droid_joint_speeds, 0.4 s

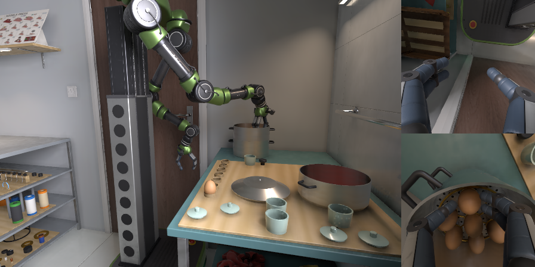R joints -44 35 61 7 -59 168, 541 245 945, -2 -3 -100, -57 -82 4, 38, tips 0 -27 146, 12 27 146, -12 29 147. L joints -2 -40 101 1 -92 1, 108 220 711, 15 0 -99, -99 0 -15, 64, tips 0 41 145, 12 -40 146, -12 -40 146. Torso joints 714. Base. Camera 506 -1052 1163, -23 96 -18, 97 23 -1

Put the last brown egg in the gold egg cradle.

[-0.01, -0.23, 0.70, -0.06, -0.26, -0.32, 0.65, 0.000, -0.004, 0.000, 0.000, 0.003, 0.000, 0.000, -0.001, 0.000, -0.01, 0.00, 0.00, 0.00, 0.00, 0.01, 0.49, 0.000, 0.000, 0.000, 0.000, 0.000, 0.000, 0.000, 0.000, 0.000, 0.000, 0.000, 0.000, 0.000]
